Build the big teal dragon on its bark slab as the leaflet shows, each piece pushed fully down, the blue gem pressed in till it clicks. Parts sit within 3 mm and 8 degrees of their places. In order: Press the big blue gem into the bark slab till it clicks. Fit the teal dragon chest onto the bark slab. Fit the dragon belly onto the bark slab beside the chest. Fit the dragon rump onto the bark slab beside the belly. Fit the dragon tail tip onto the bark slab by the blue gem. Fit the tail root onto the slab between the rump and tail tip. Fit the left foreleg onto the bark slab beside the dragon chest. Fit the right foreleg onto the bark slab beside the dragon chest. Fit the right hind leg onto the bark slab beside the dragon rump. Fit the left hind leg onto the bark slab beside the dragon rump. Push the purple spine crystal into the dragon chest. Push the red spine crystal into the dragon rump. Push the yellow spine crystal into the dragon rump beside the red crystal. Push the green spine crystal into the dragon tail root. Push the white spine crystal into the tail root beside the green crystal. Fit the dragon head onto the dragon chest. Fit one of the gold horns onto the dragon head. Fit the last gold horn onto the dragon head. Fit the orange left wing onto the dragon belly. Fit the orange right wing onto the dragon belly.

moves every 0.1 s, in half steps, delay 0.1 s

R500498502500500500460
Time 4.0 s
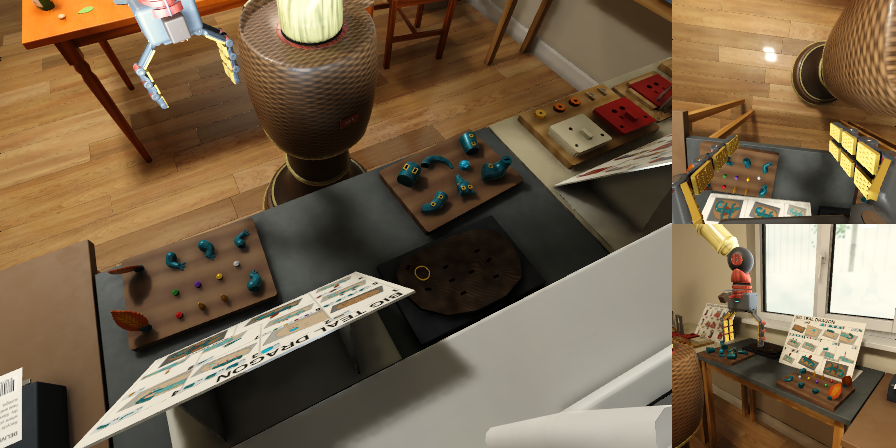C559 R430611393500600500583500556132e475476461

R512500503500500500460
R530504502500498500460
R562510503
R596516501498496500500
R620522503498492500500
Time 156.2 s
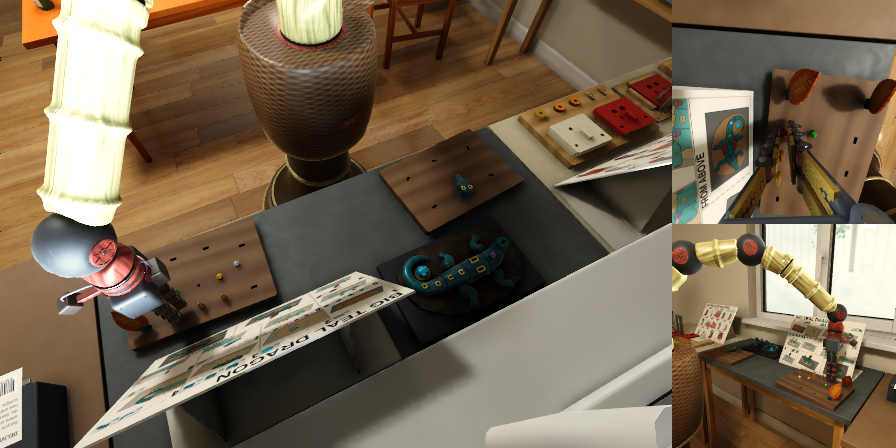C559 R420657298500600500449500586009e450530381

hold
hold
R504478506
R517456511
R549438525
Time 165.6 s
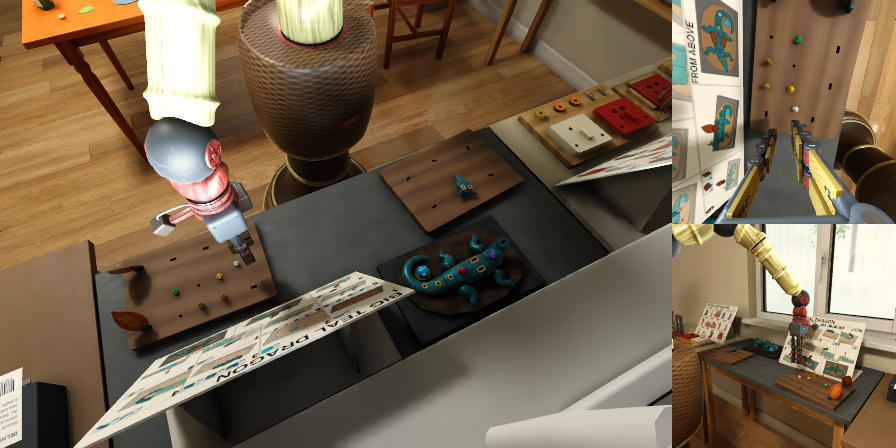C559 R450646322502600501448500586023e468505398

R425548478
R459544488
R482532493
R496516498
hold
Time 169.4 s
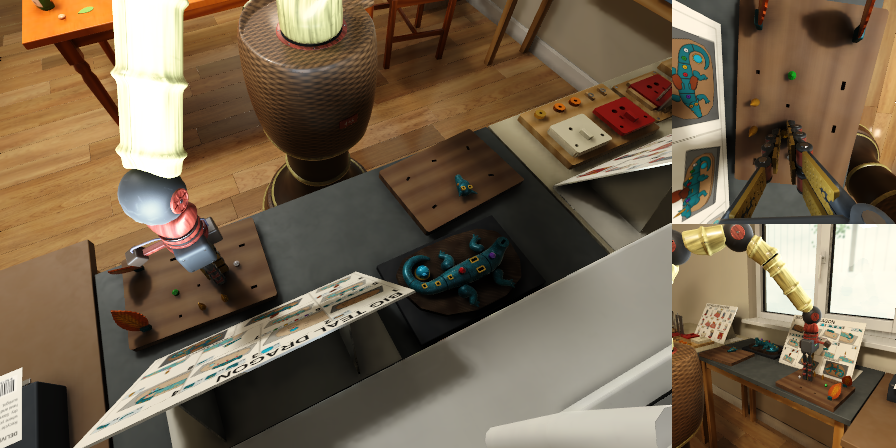C559 R437661317500600500449500586009e458518389

R500476504
R500478504
hold
hold
hold
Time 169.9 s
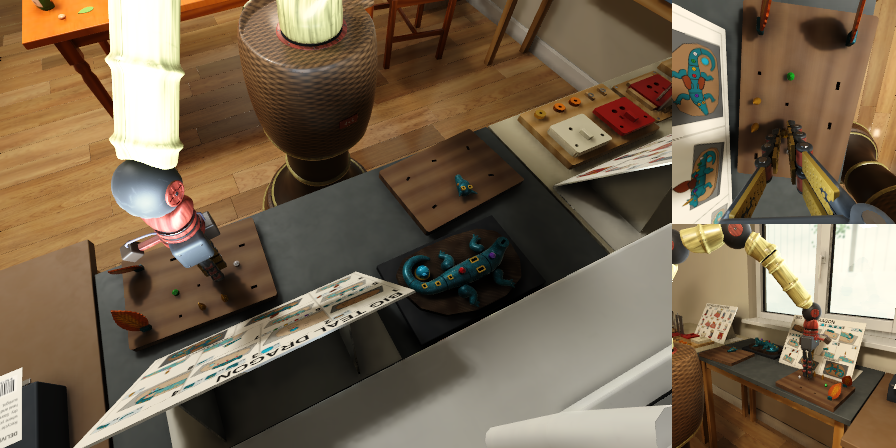C559 R437657318500600500449500586009e458516391

hold
R514482507
R533470514
R568462528
R601466542
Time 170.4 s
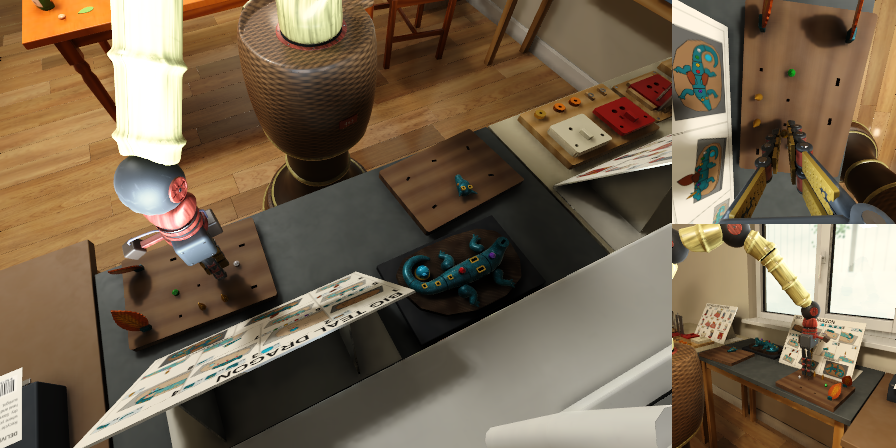C559 R439655318500600500449500586009e460513392

R625470551
R631474553
R631480553
R629480551502502498500
R633480547
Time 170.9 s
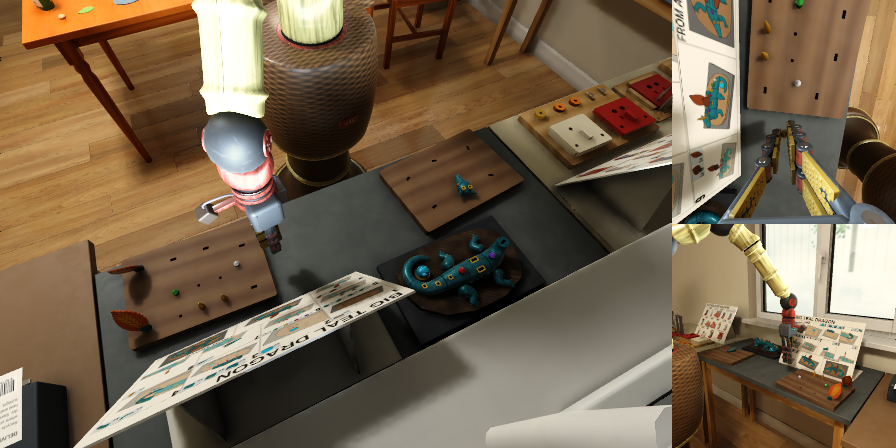C559 R469648330499600499449500586009e476502401

R636480538
R640480526
R639482512500502498500
R640482494
R637484476
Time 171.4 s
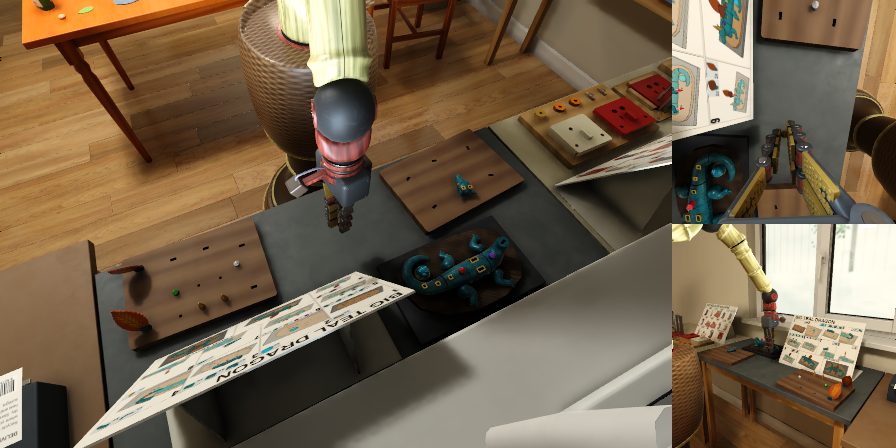C559 R503644338498600500450499587009e493497407

R632484453502502496500
R625488437
R620490423
R614494420
R598502426498500498500
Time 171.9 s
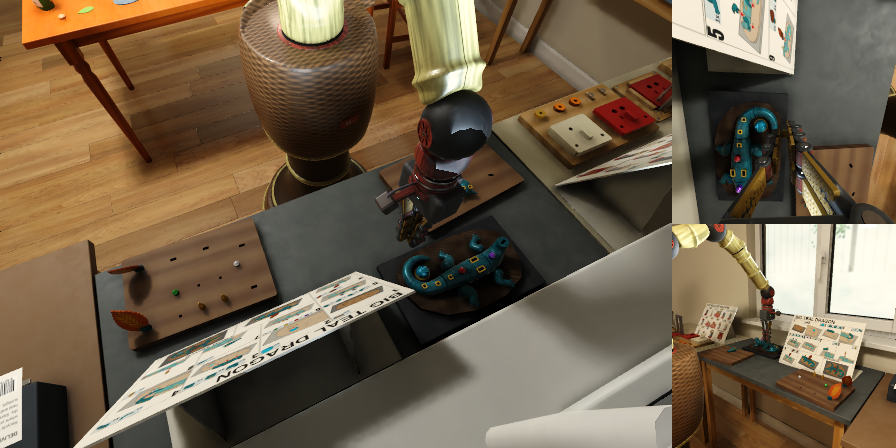C559 R539641324499600501451499587009e512507398

R577512442
R546520465
R521522483
R502514496
R498504500
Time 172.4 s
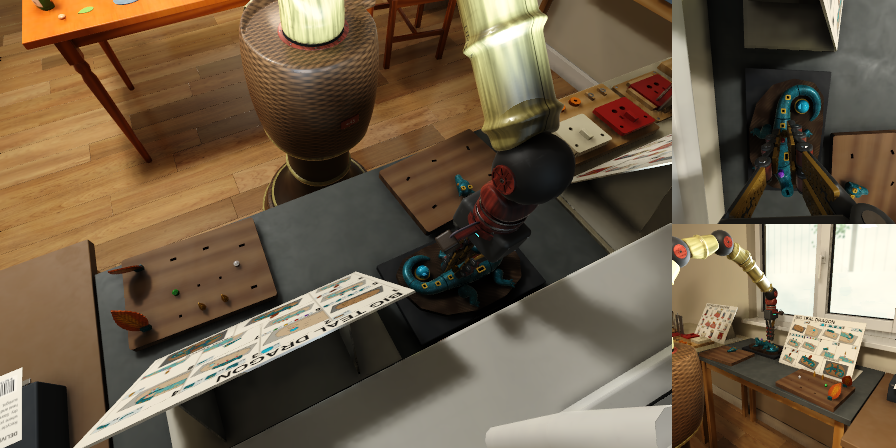C559 R553645313499600501451499587009e518516392

hold
hold
hold
hold
hold
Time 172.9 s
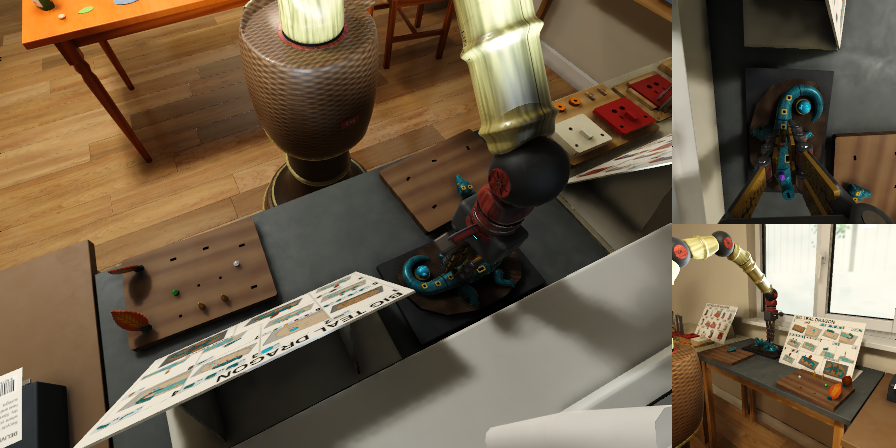C559 R553646313500600500451500587009e518516392

R496496500
hold
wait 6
R496498500
R494502498498500500500
R496506498
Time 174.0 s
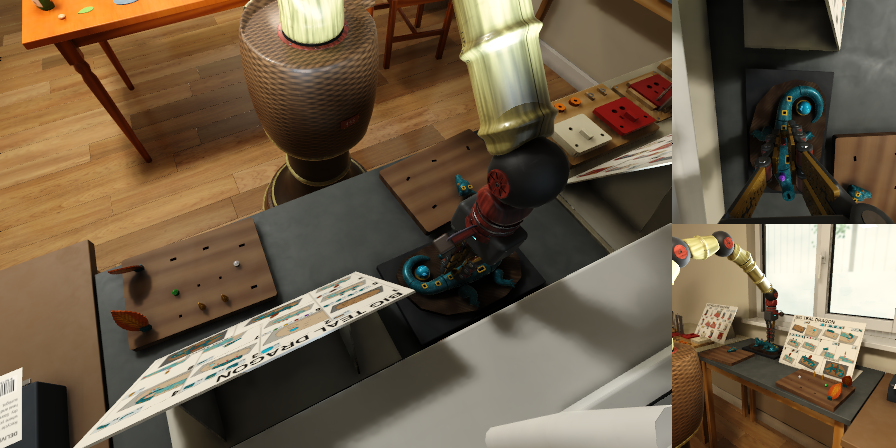C559 R552646312500600500451500587009e518516392

R498508502
R500508502
R498508502
R498508502
R498508502
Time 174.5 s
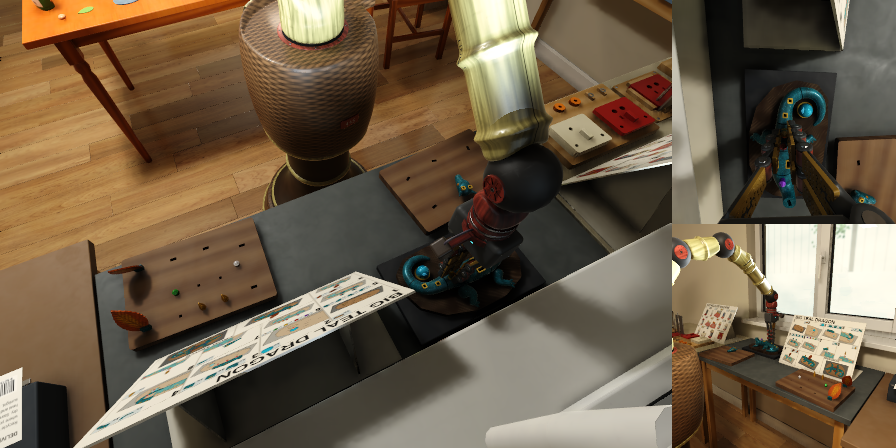C559 R552649312500600500451500587009e518518391

R500508502
R500508502
R500512502
R500518502
R500498502
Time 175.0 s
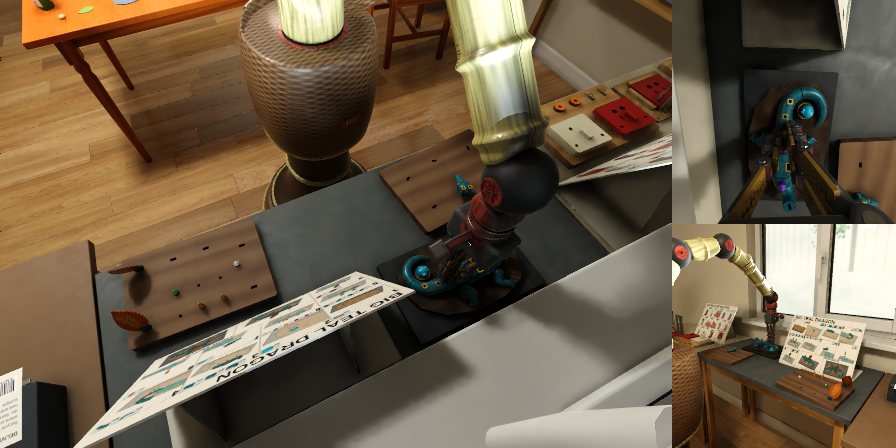C559 R552650312500600499452500587009e518519390

hold
hold
hold
hold
hold
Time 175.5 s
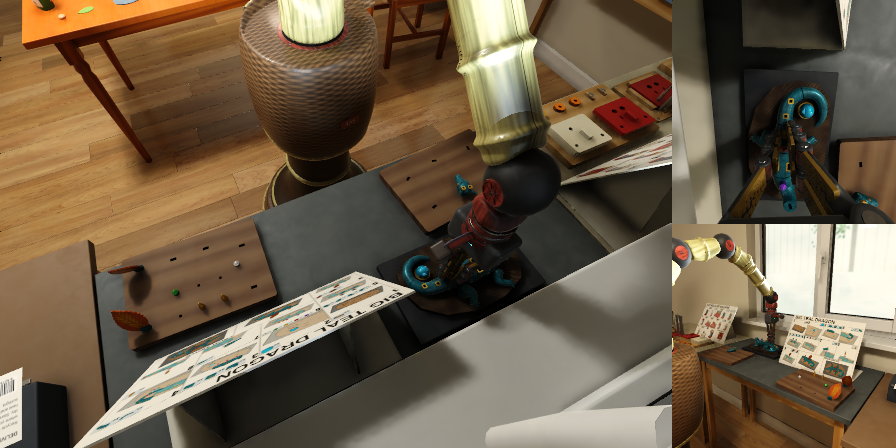C559 R552650312500600500451500587009e518519390

hold
R498498502500500500510
hold
hold
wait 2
R498498502
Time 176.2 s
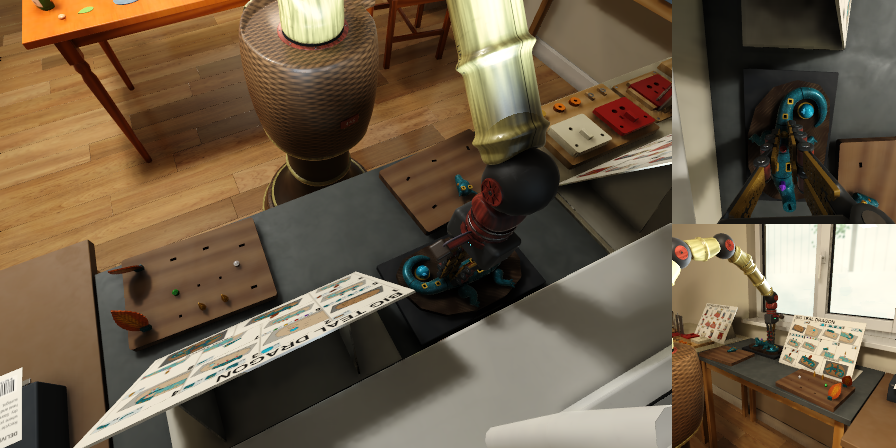C559 R552650312500600500451500587018e518519390

hold
hold
R500486502
R500468502
R487448515500500500504
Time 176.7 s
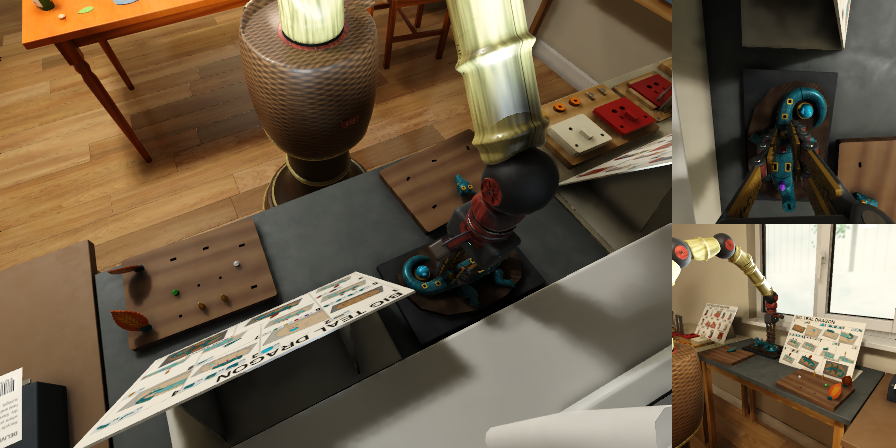C559 R552649312500600500451500587019e518518391

R458434540
R430438568
R411458585
R401484596
R397498596
